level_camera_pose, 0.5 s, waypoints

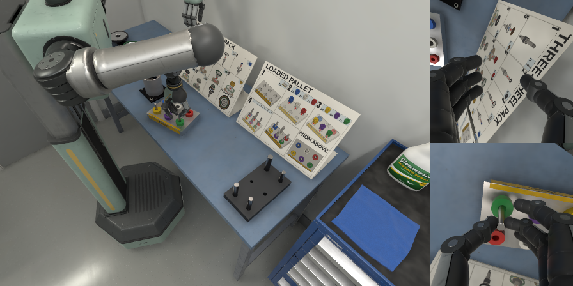R -157 770 775, 0 100 0, -95 0 32, 6, tips 0 -13 146, 23 25 146, 0 11 143, -23 25 146. L -85 542 1128, -1 100 -1, 46 1 89, 50, tips 0 34 145, 23 -33 146, 0 -33 146, -23 -33 147. Base. Camera 1667, 0 78 62, 100 0 0
R461692444500600500405500532006t500500500i500500500m500500500r500500500 L479636532499600499546501589050t500500500i500500500m500500500r500500500 B500500500

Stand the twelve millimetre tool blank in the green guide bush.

R461694444500600500405500532000t500516493i500501500m500482491r500501500 L479635532499600499545501589049i500501500r500500499
